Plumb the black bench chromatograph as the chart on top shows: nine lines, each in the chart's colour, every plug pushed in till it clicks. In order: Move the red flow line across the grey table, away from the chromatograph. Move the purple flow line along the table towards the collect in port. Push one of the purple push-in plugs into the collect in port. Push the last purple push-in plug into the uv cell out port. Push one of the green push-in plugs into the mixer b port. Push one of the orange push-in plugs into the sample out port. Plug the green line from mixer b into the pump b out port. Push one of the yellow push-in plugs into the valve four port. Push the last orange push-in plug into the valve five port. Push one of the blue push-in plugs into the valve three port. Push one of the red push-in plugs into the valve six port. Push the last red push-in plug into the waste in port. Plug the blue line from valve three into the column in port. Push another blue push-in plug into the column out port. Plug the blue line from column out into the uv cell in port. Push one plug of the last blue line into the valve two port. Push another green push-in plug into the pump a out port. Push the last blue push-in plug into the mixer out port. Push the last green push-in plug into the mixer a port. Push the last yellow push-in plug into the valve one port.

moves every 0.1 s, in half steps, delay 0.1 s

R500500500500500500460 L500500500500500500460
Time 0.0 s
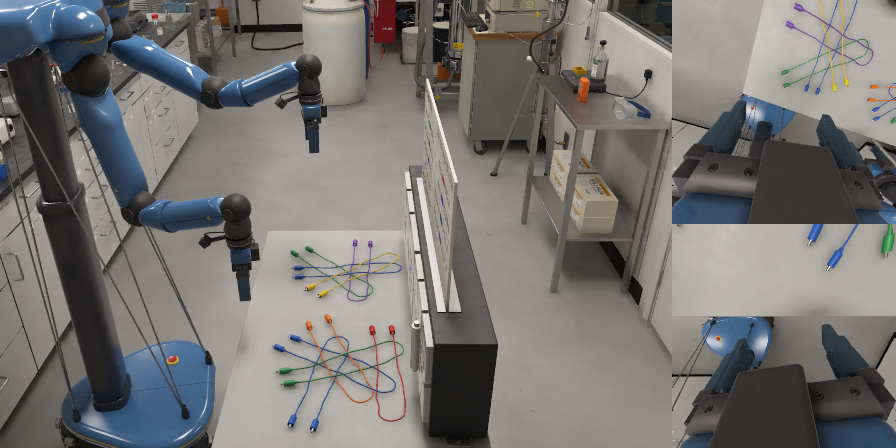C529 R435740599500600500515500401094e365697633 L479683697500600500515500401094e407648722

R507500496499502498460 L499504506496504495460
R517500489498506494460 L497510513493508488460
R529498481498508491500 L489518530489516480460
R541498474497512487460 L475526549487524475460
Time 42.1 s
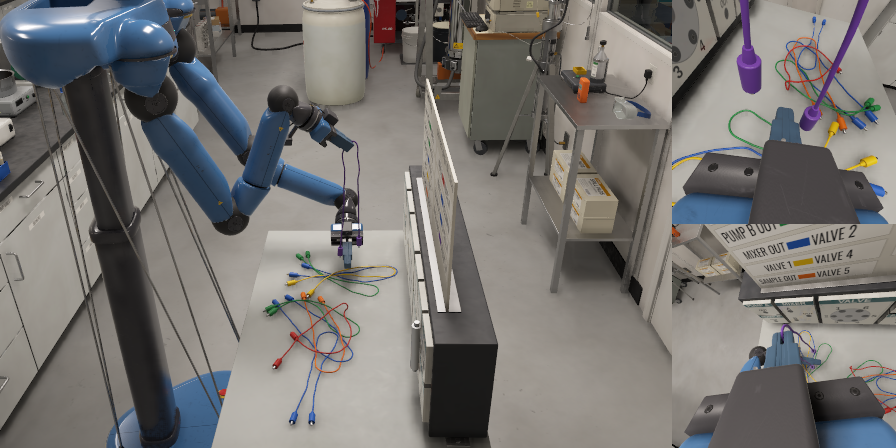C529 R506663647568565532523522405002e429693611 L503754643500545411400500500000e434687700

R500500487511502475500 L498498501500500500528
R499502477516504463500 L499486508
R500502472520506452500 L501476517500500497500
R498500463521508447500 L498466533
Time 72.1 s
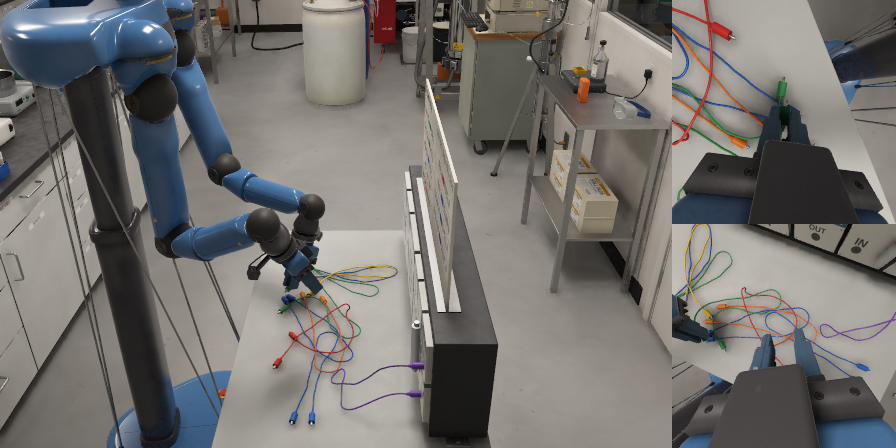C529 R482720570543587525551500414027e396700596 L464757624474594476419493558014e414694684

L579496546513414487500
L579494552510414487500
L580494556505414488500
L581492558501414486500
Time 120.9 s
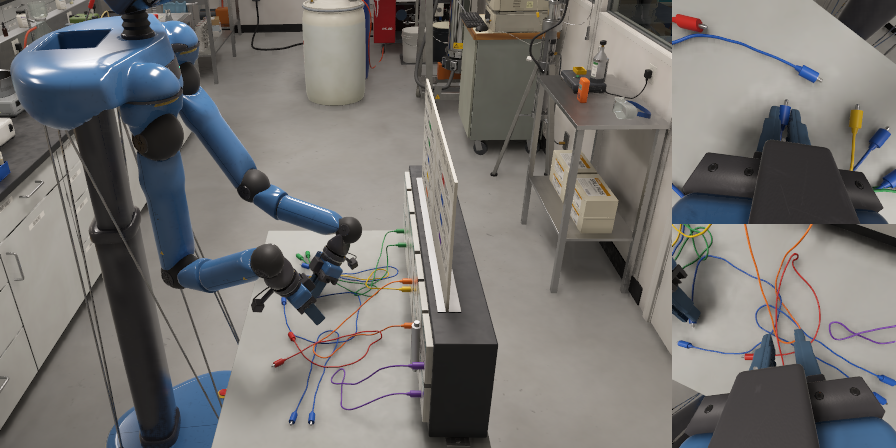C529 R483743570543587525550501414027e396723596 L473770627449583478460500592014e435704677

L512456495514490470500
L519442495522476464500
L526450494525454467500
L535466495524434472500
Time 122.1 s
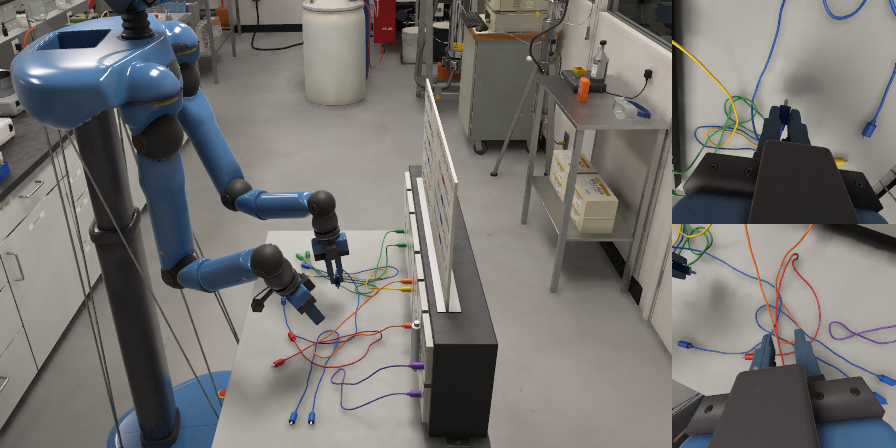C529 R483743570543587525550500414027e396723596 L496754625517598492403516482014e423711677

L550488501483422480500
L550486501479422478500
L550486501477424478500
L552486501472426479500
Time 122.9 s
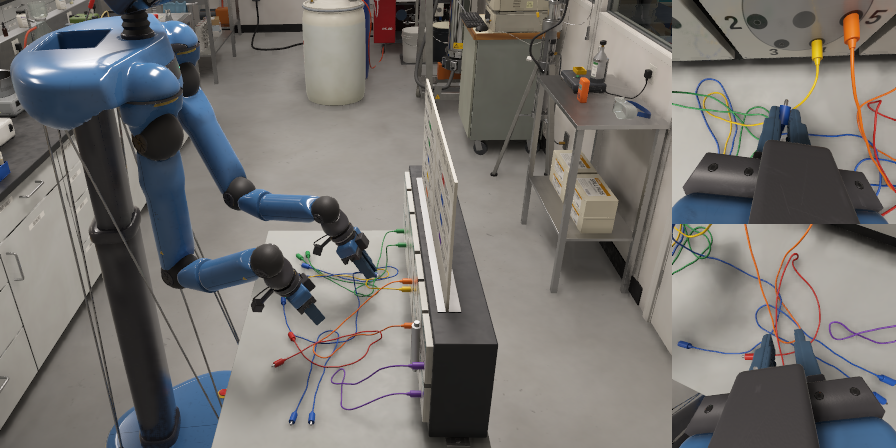C529 R483743570543587525550500414027e396723596 L522749625554584497482508402014e425709674

L571516498486478493500
L544516500
L520508502
hold
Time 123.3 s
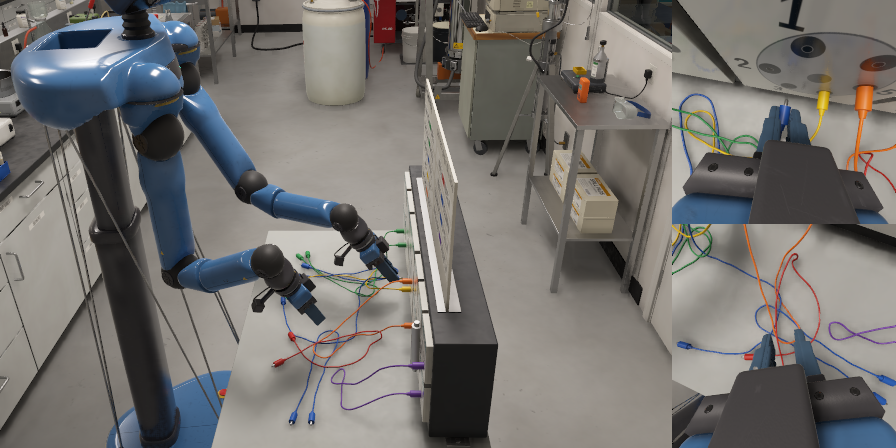C529 R483743570543587525550501414027e396723596 L535753625558582498496500400014e434702671

L497500500
hold
L502500499
L507502496501500502500
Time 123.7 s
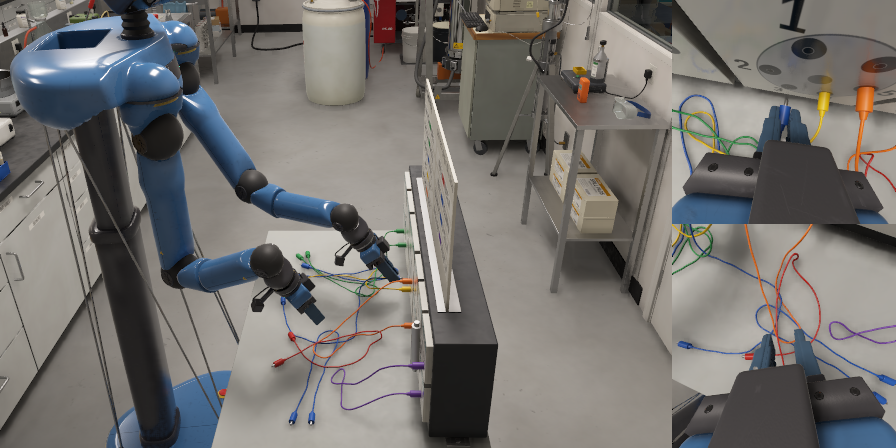C529 R483743570543587525550500414027e396723596 L535753625558581498496500400014e435702671

L513504497
L514502499
L517498499500500503500
L520498499
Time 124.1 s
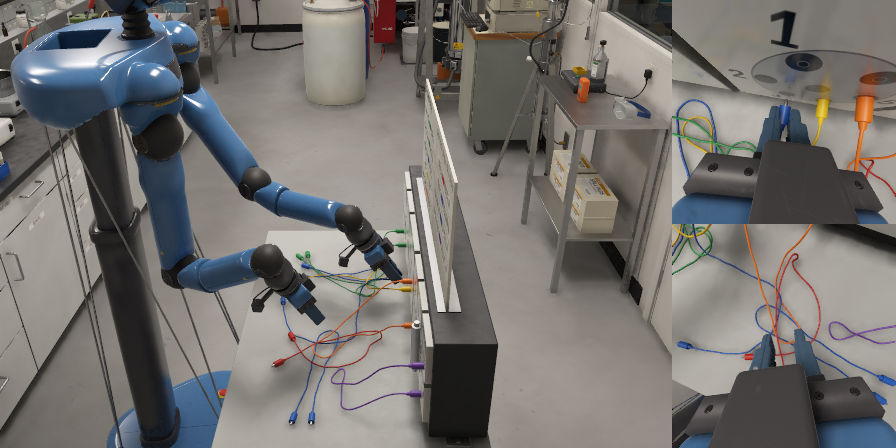C529 R483743570543587525550500414027e396723596 L538753624557582498496501400014e437699669

L523498499500500503500
L524498498500502503500
L529498497500502503500
L526498497500500500500
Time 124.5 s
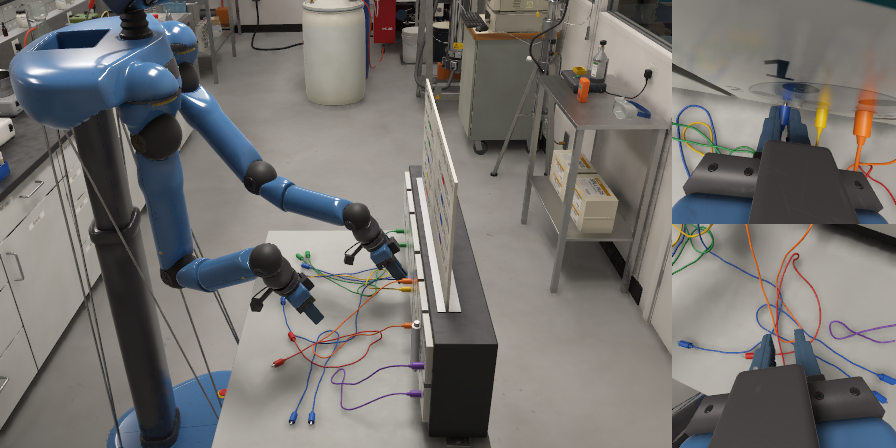C529 R482743570543587525550500414027e396723596 L541753624554584498496501400014e443694668

hold
hold
hold
L509500498
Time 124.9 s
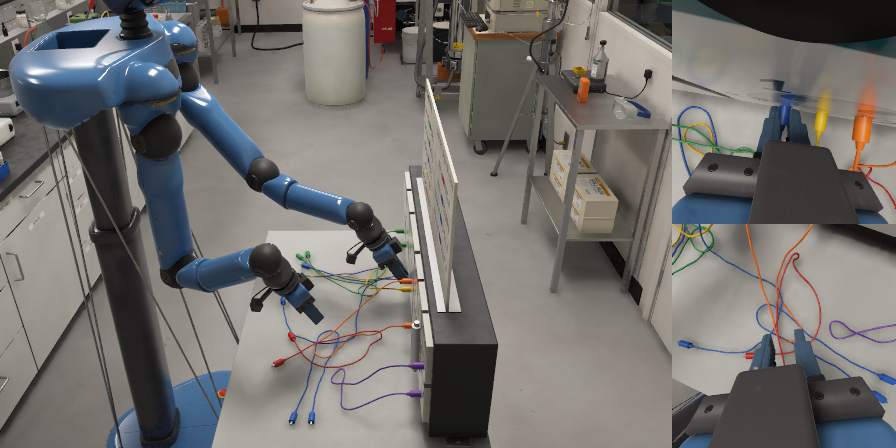C529 R482743570543587525550500414027e396723596 L542753624553585499496501400014e445691667

L502500499499500496514
hold
L502498499
hold
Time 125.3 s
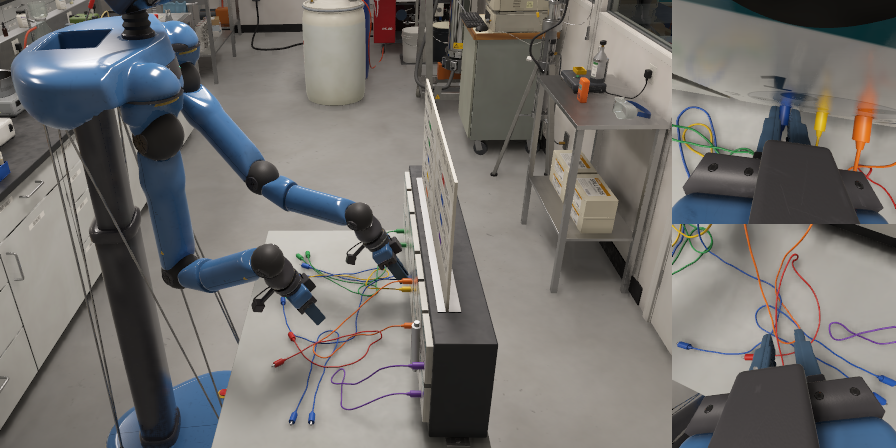C529 R483743570543587525550500414027e397723596 L542753624553585499496501400014e443693667

L502500499
hold
L497498500
L486486499499500498500
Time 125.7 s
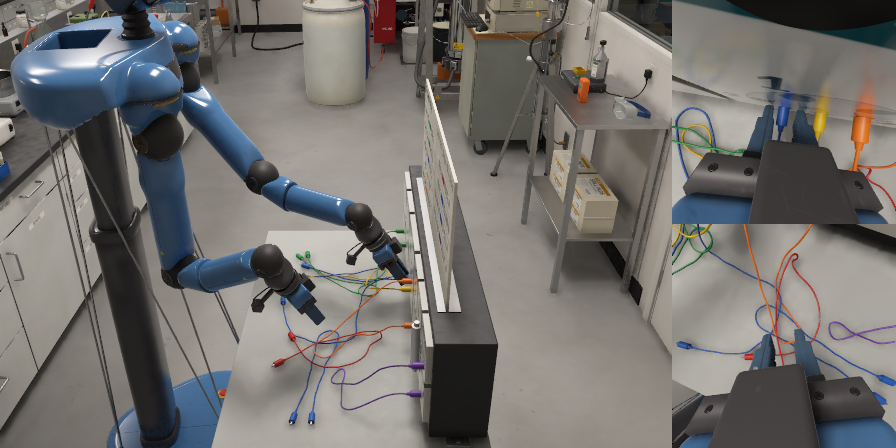C529 R483743570543587525550501414027e396723596 L542753624554584499496501400028e443693667

L470472501497500497500
L449464514497502497500
L429460527499506498500
L420464545500510500500
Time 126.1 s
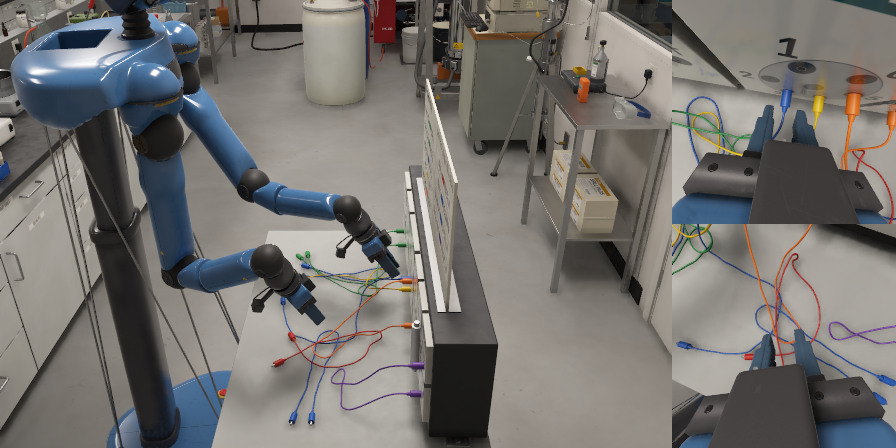C529 R483743570543587525550501414027e396723596 L533747626555583497495499400028e436701671

L415476576501516504500
L411488602502520506500
L415496617504522505500
L420500623504522505500
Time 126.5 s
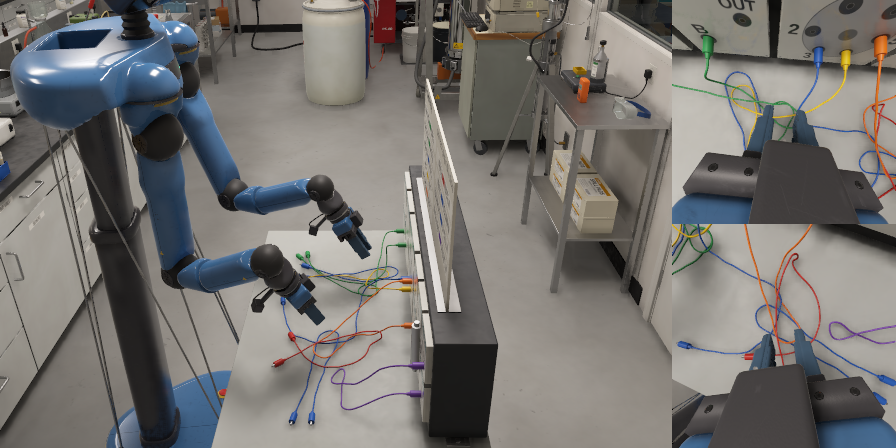C529 R483743570543587526550501414027e396723596 L514742644553584490482500402028e419715684

L423504623504520507500
L425506623505518509500
L427508625506514508500
L429508628505510506500
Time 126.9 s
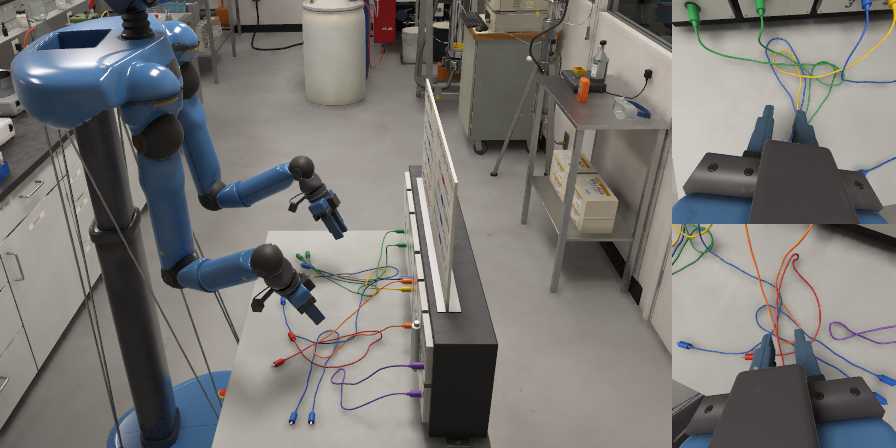C529 R483743570543587525550501414027e396723596 L497742671547587485467501406028e401722699

L432508631502506506500
L435506631501504507500
L437504632499500506500
L443502635500496503500
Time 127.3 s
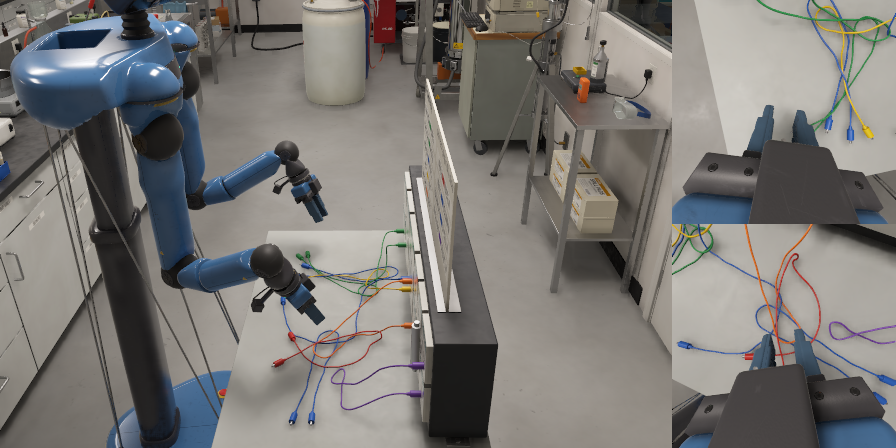C529 R483743570543587525550501414027e396723596 L482743700542589483463500407028e385723703

L447500637500494500500
L453498635499494498500
L459496630499496496500
L468496612501498494500
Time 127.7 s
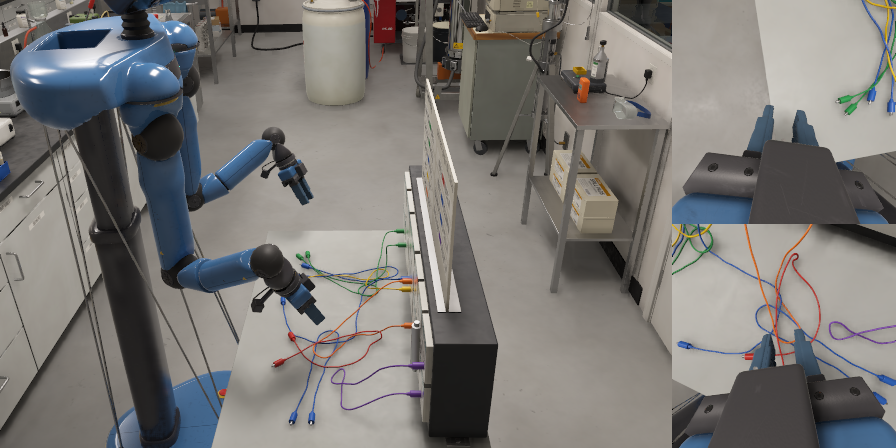C529 R483743570543587525550501414027e396723596 L470743729544588483466499406028e381723701

L476498582502498496500
L487498550
L495500522
L499498506
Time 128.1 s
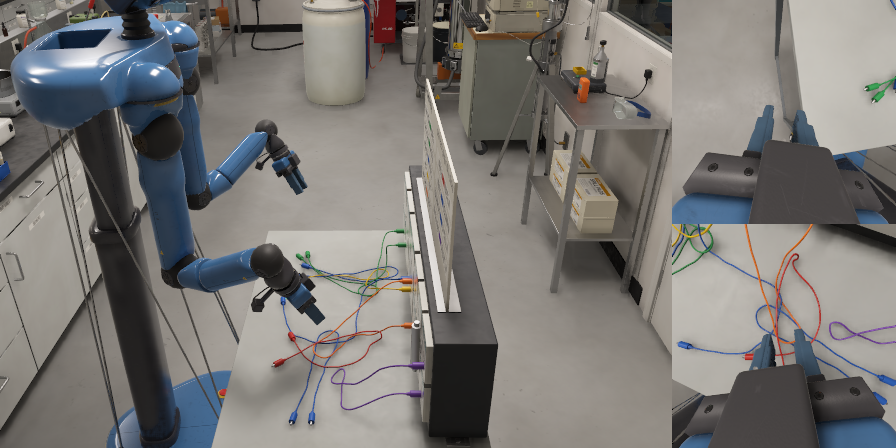C529 R483743570543587525550500414027e396723596 L466742744547587483466500406028e386723703

L500498500502500499500
hold
hold
R500496500 L500498503
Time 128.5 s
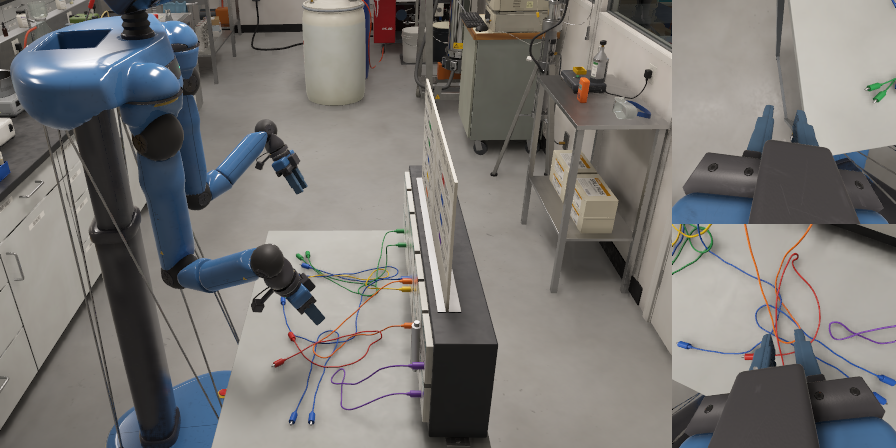C529 R483743570543587525550500414027e396723596 L466742744547587484466501406028e386723703

R500486500e500488500 L498486501e501488502
R500470500e498470501 L500470500e501470502
R500456500e500460500 L500456500e501460502
R500448500e503458497 L500450500e504458505
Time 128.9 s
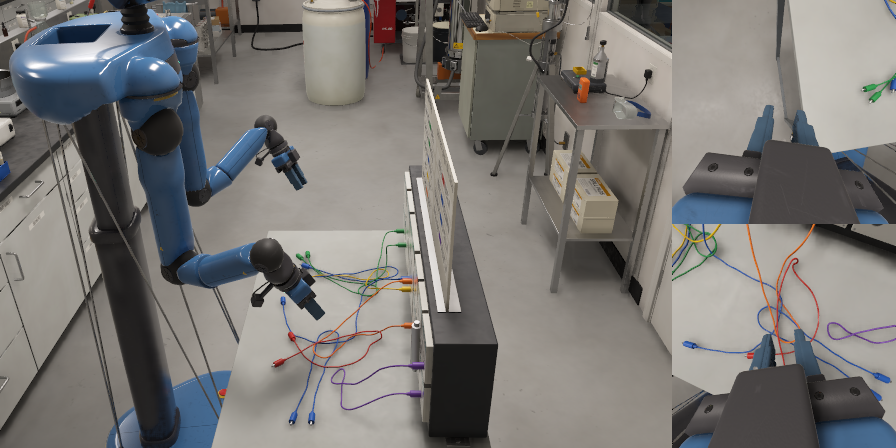C529 R483738570543587525550500414027e397720596 L466737745547587484466501406028e386720703

R500452500e502460499 L500452500e503460503
R500460500e500460500 L500460500e501460502
R500466500e497460503 L500464500e499460498
R500474500e494460505 L500474500e496460495
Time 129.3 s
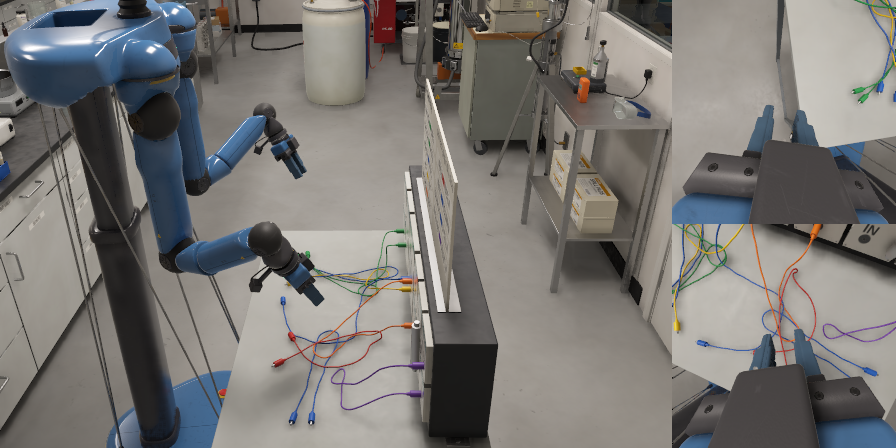C529 R483728570543587525550500414027e397711596 L466727745547587484466501406028e386711703

hold
L499498498
hold
R500496500
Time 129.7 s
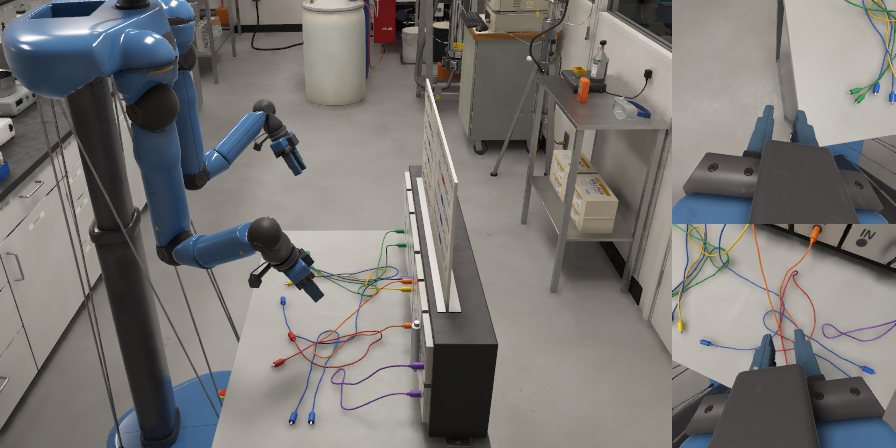C529 R483726570543587525550501414027e396706596 L466725744547587484467501406028e386706703

hold
R500500500500502500500
R497504500504510505500
R492508499509522511500
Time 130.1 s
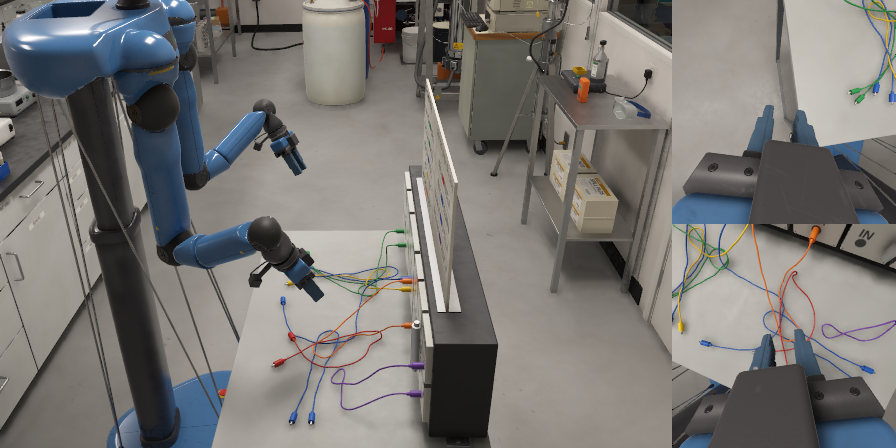C529 R483726570543587525549501413027e396706596 L466725744547587484466501406028e386706703

R487516497514538520500
R485524497517554527500
R483526496517566530500
R481528495517570530500
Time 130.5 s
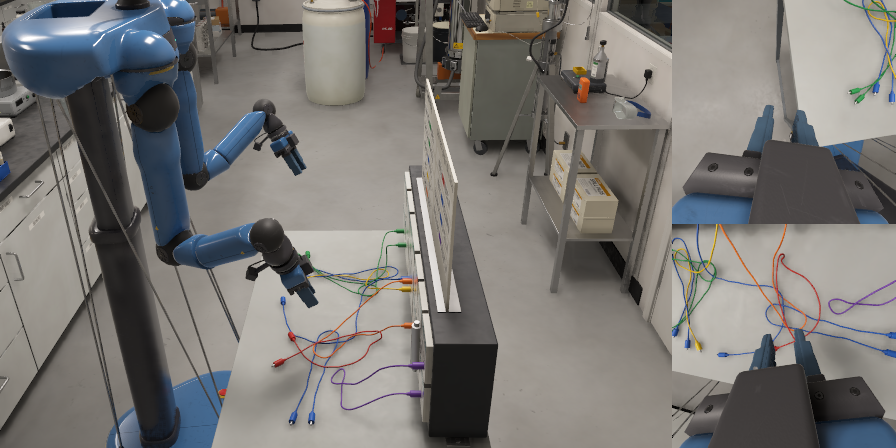C529 R480730570536591522515517403027e396706596 L466725744547587484466501406028e386706703

R478528495517572530500
R476528496514574530500
R478526495510576528500
R478526495507576528500
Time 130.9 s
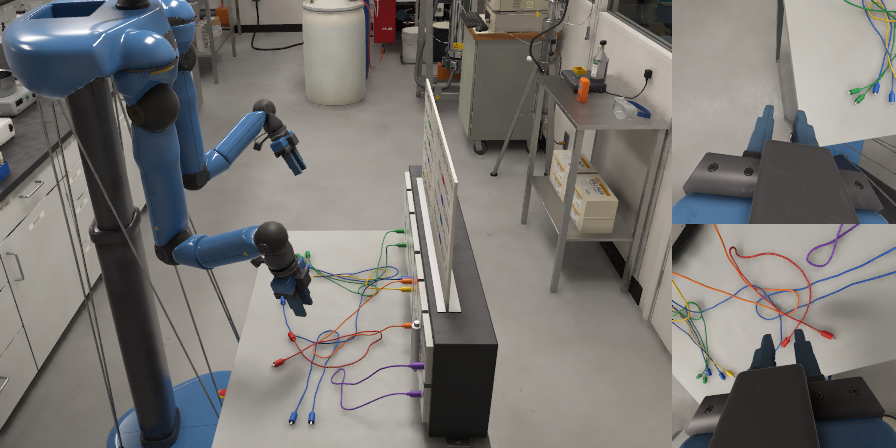C529 R475737569524596515456525413027e395706597 L466725744547587484466501406028e386706703

R478526495506576526500
R478526495503576526500
R476526493499576524500
R478524492497576521500
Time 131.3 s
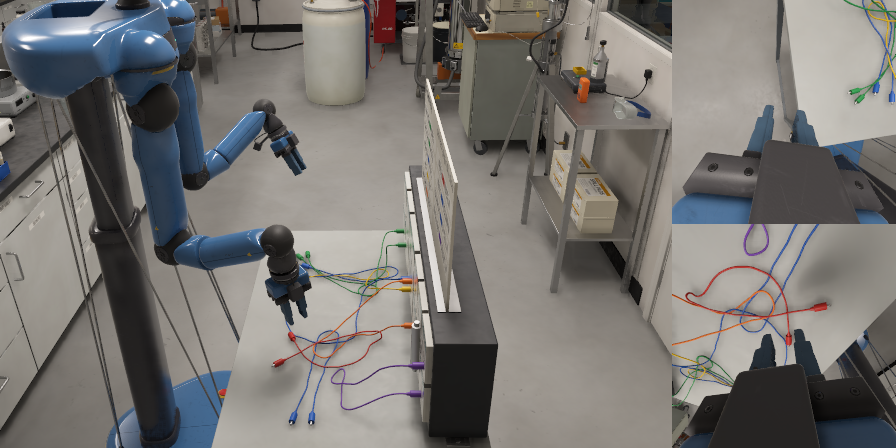C529 R470743567511599507412513454027e395706597 L466725744547587484466501406028e386706703

R476524493494578521500
R476524493489578522500
R478524492485576520500
R480526491481576518500
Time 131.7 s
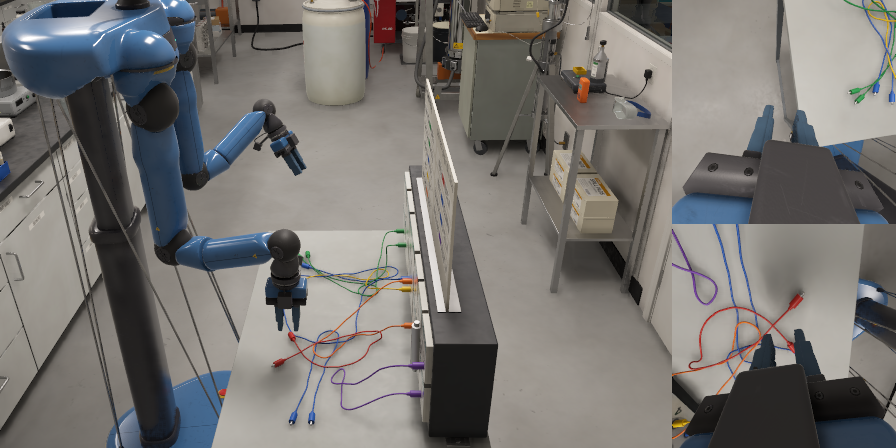C529 R465748566496600498401496512027e395706597 L466725744547587484466501406028e386706703

R480526491477576516500
R481526490473572514500
R484530490469564515500
R488530489466554515500
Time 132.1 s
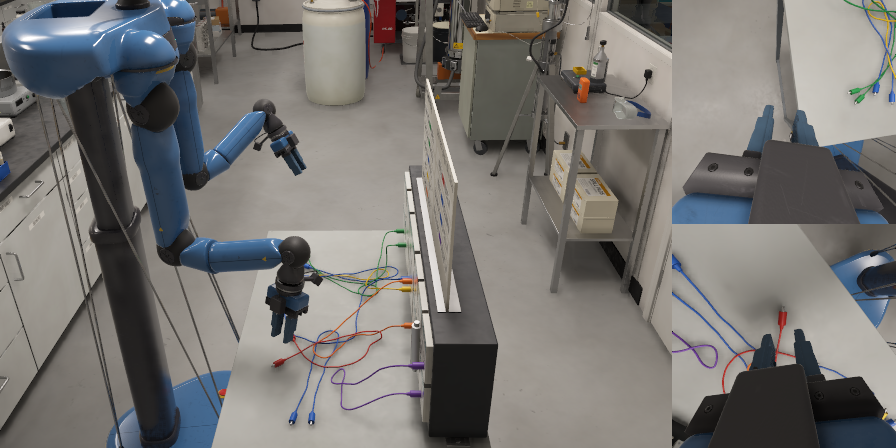C529 R460754563479597486424493564027e396706596 L466725744547587484466501406028e386706703

R494526492472534513500
R499520496482516510500
R500510497492504506500
hold
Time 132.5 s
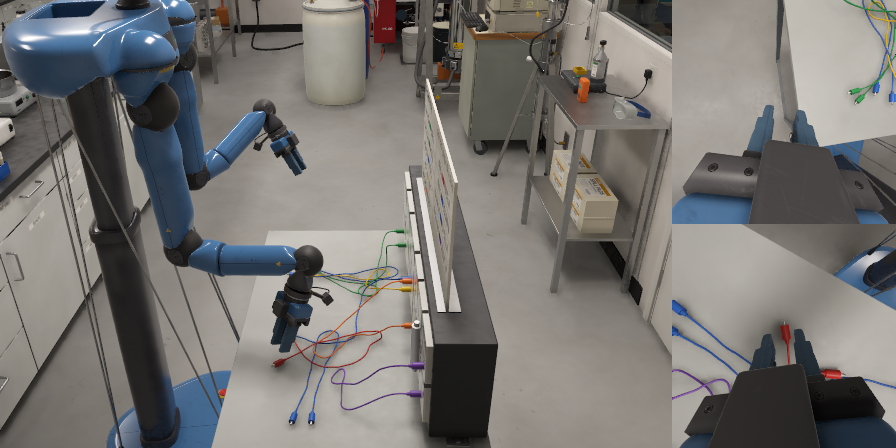C529 R459760562466591475440500580027e401706595 L466725744547587484466501406028e386706703

R500498500500500500500
hold
R498504501
R496516498502502499500
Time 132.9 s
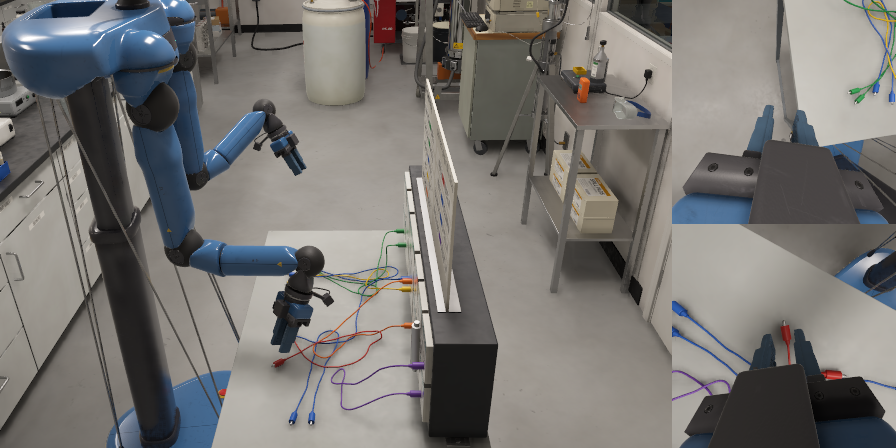C529 R459760562466591475440500580027e402706595 L466725744547587484466501406028e386706703

R493530498
R494538499500502500500
R497540500
R500534500
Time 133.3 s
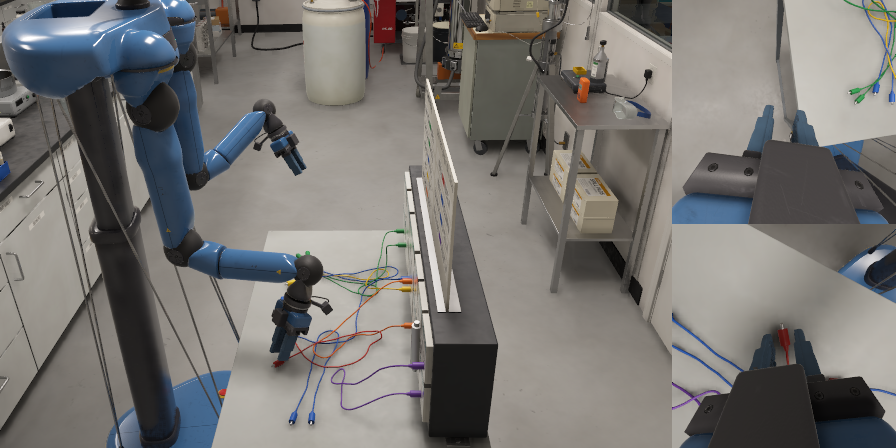C529 R458767562466591475442500581027e401706595 L466725744547587484466501406028e386706703

R500522500500500500472
R500510500
hold
hold
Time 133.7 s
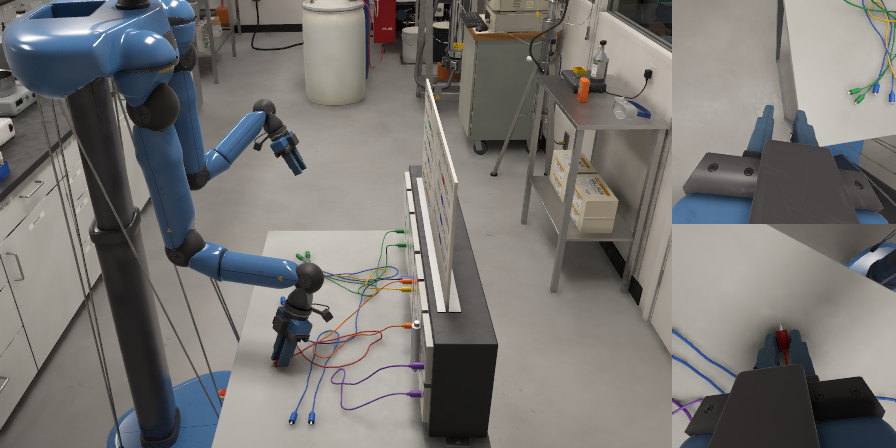C529 R458771562465591475442500581014e402706595 L466725744547587484466501406028e386706703

hold
hold
R500496500502500499500
R500482500503500495500
R503464503508498491500
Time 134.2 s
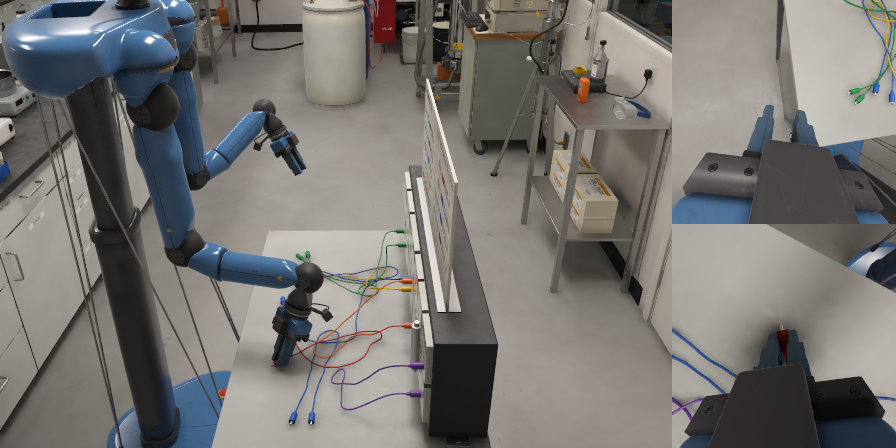C529 R458771562466591476442500581013e402706595 L466725744547587484466501406028e386706703

R512440508514484486500
R526422515516466482500
R546428524516446482500
R562442534514428486500
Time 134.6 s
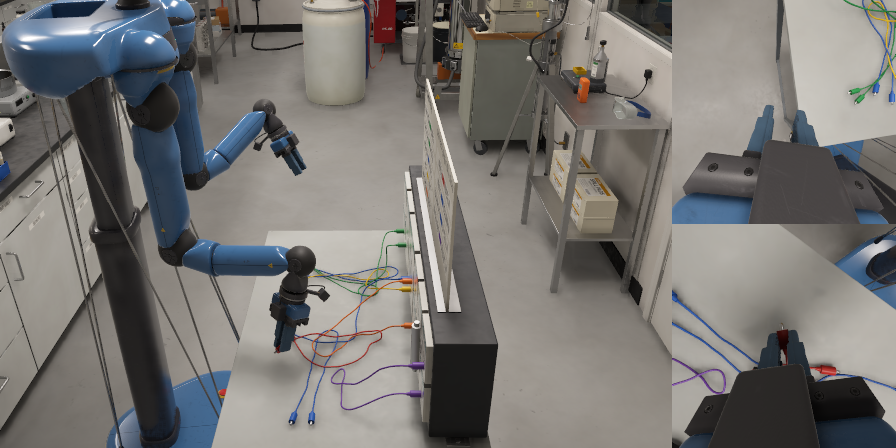C529 R461758563479596481432500573013e397706596 L466725744547587484466501406028e386706703

R570454541508420488500
R571462545505418491500
R571464548502418490500
R570464551500420490500
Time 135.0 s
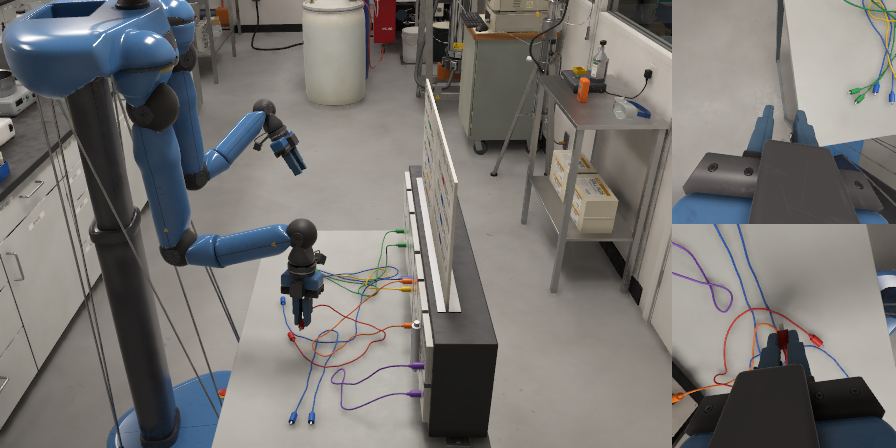C529 R476747572499598482403503522013e399706596 L466725744547587484466501406028e386706703

R570466554497420490500
R570466557494418489500
R571466561492418491500
R573464564490420490500
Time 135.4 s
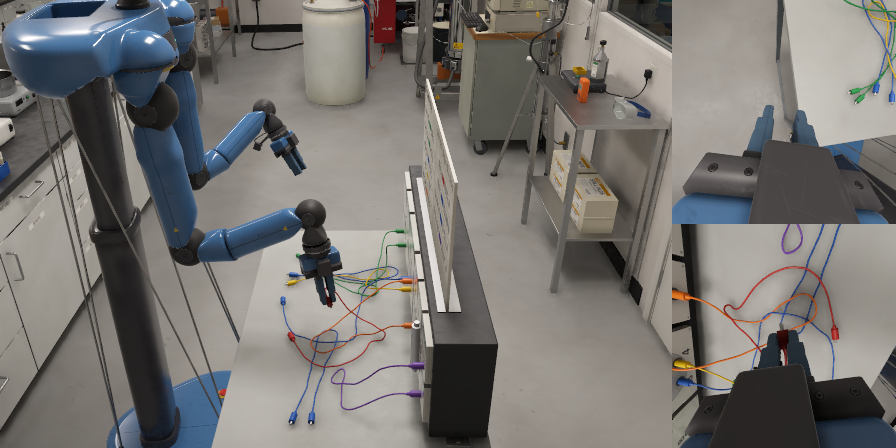C529 R492740584517597484409510460013e405705596 L466725744547587484466501406028e386706703

R573466567488420489500
R576468570485420489500
R581468570483422488500
R587474568483426488500
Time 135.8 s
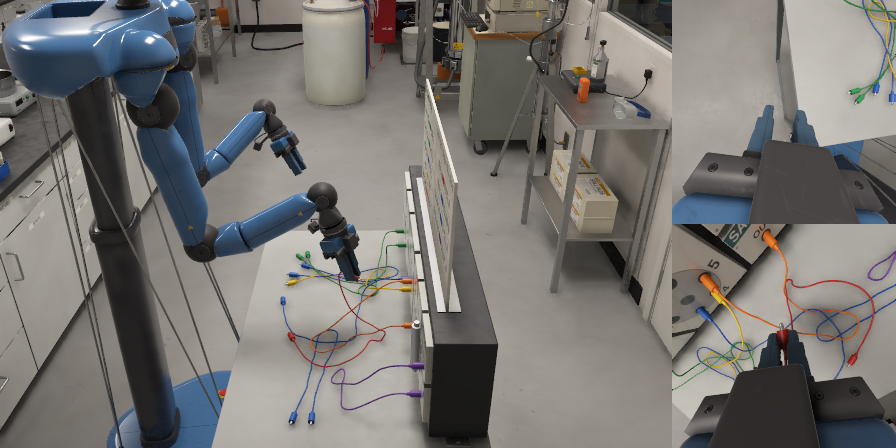C529 R508732599533594491450509414013e414704598 L466725744547587484466501406028e386706703

R594490555487442490500
R593504535491462492500
R571512514496480495500
R543514501
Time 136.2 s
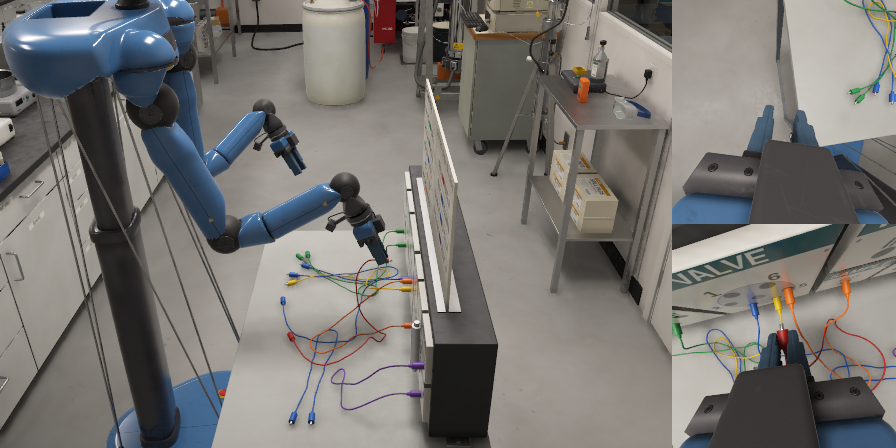C529 R529730612542591497493500400013e429700601 L466725745547587484466501406028e386706703

R517508496500500500500
R503500497
hold
hold
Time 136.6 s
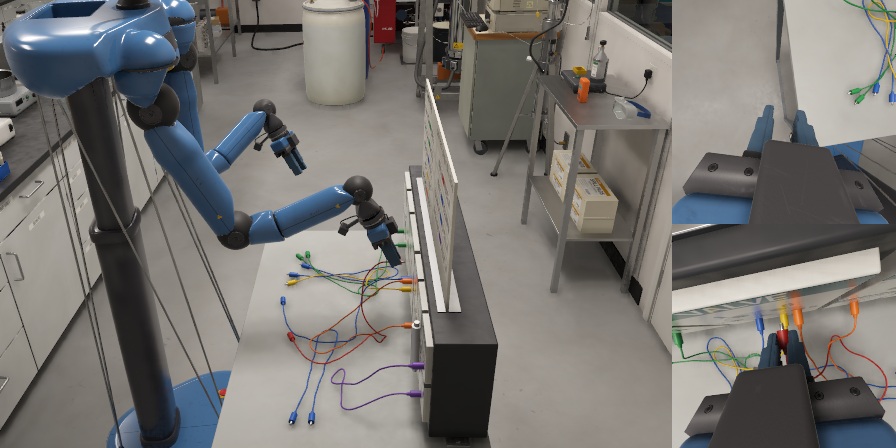C529 R535731612542591498496500400013e433698601 L466725744547587484466501406028e386706703

hold
R502502499
R507504499500500497500
R513504500
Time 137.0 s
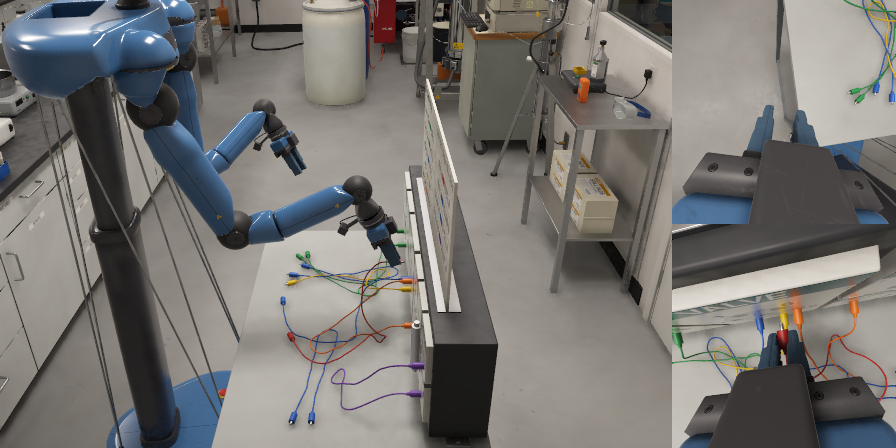C529 R535732612542591498496500400013e433698601 L466725745547587484466501406028e386706703

R516502500
R519498498
R520498499
R522498498500502503500
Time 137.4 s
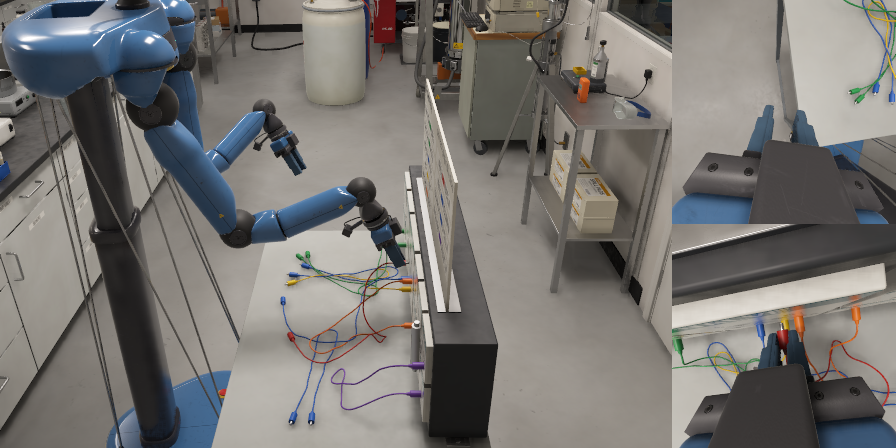C529 R539732612544590498496500400013e436696602 L466725744547587484466501406028e386706703

R524498498500502503500
R529500497500500503500
R526500497
hold
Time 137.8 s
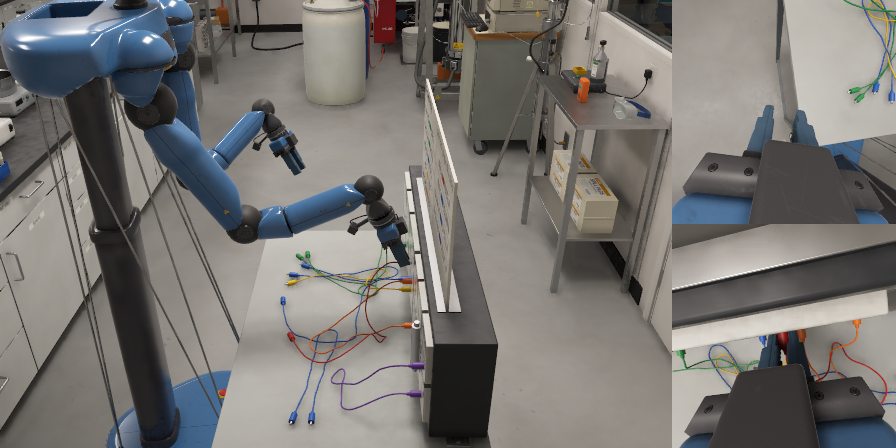C529 R541732612540592498496500400013e441694602 L465725745547587484466501406028e386706703

hold
hold
R510500497
R503500497500500497515
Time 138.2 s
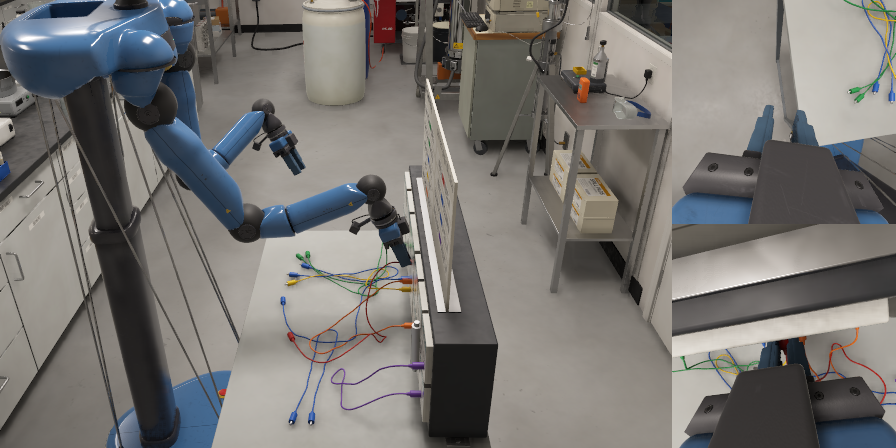C529 R541732612539592498496500400013e441694602 L465725745547587484466501406028e386706703

hold
hold
hold
hold
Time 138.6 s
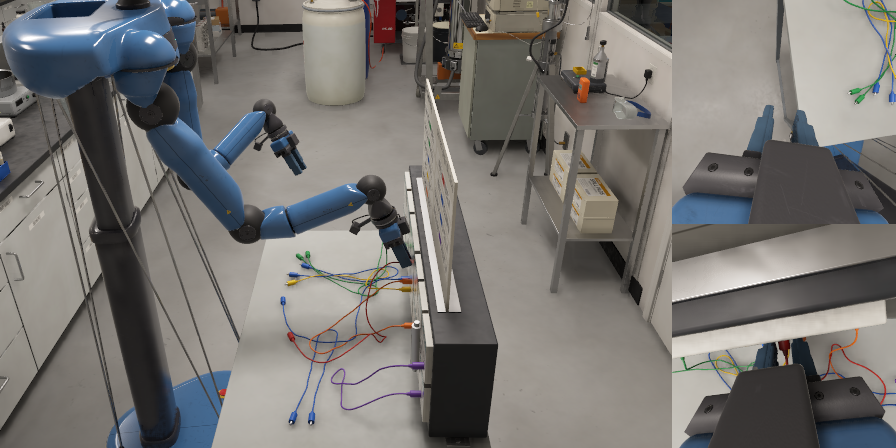C529 R541732611540592498496500400027e441694602 L466725744547587484466501406028e386706703

hold
R498500504
R484490503
R463478499499498498500
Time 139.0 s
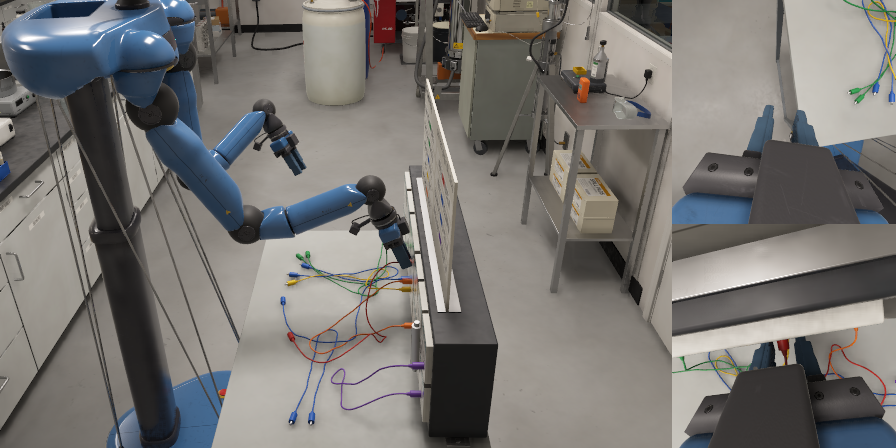C529 R541732612541591498496500400028e440694602 L466725744547587484466501406028e386706703

R430470493494486502500
R399470485488470507500 L497498500
R389492472482450512500
R393520461476430518500
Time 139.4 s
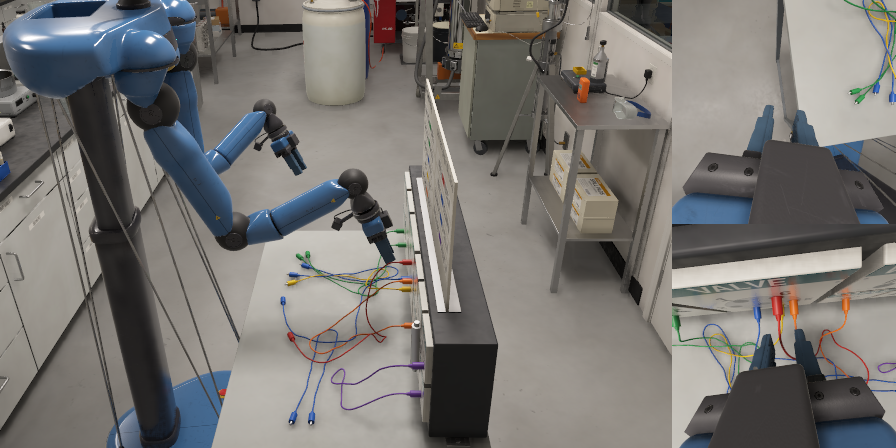C529 R527726610539592499508495400028e430699601 L466725745547587484466501406028e386706703

R399538456475420520500
R405546454479418522500
R408550454482418522500
R408552457488418523500
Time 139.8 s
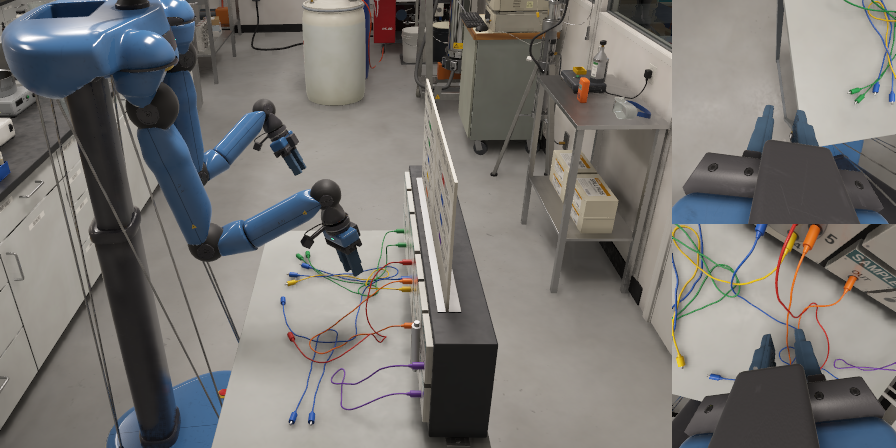C529 R504733601526597501562484423028e414704597 L466725745547587484466501406028e386706703

R404552459495418522500
R404552462501416520500
R408554464510416518500
R412556469518418516500
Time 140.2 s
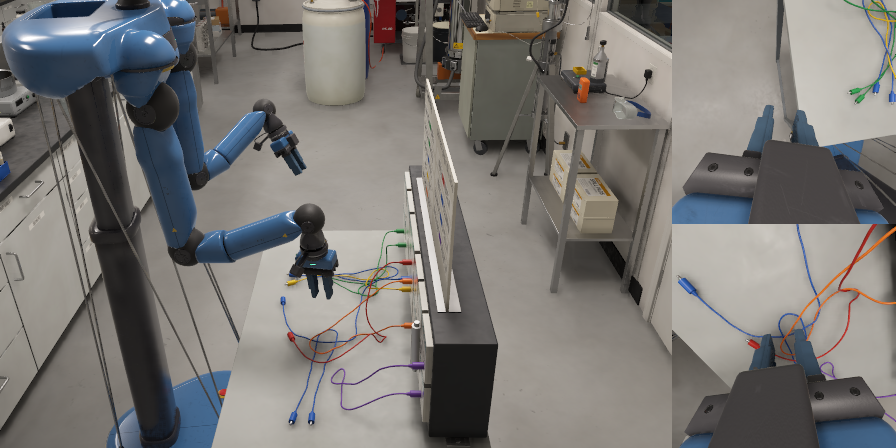C529 R483744592508599508597494476028e402706595 L466725745547587484466501406028e386706703

R424556477527428511500
R440552484532440507500
R464540491528462506500
R486526496519482505500
